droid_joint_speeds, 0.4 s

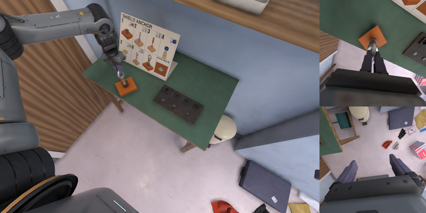R joints -26 130 18 106 -65 30 -53, 448 -437 333, 1 1 -100, 1 -100 -1, 94. L joints 112 60 -130 84 -71 13 -51, 494 490 187, 0 0 -100, 29 -96 0, 12. Torso joints 560. Base. Head 33 66. Camera 210 32 770, 34 22 -91, 54 -84 0

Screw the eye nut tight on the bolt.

[0.00, 0.00, 0.00, 0.00, 0.00, 0.00, 0.00, 0.00, 0.01, -0.02, -0.04, 0.00, 0.02, 0.01, -2.05, 0.44, 0.002, 0.000, 0.000, 0.000, 0.00, 0.00]
